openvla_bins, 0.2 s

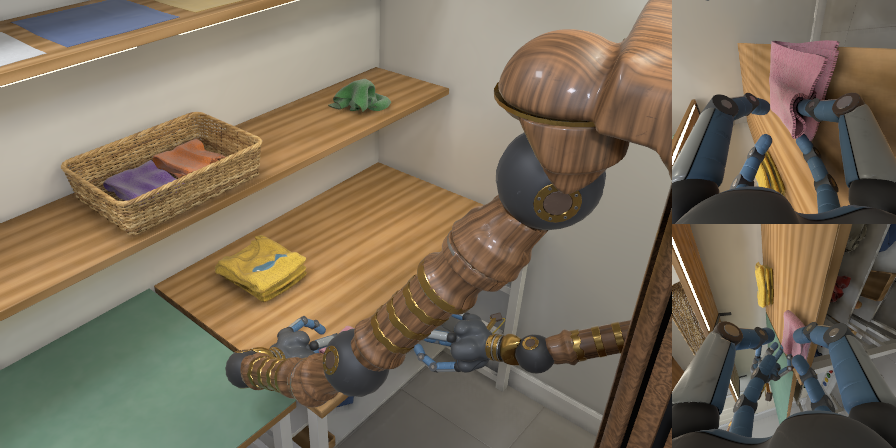R 210 269 1567, -76 -3 65, -21 95 -21, 44, tips 0 -32 179, 31 0 179, 0 31 178, -31 0 179. L -25 306 1618, 61 -2 79, 37 89 -27, 62, tips 0 41 179, 41 0 179, 0 -41 179, -41 0 179. Base. Camera 1196, -3 -83 -55

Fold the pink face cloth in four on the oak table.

128 128 128 128 128 128 57 128 128 128 128 128 128 128 128 128 128 128 128 128 127 127 128 128 128 76 128 126 128 125 128 127 128 131 127 131 128 127 128 128 128
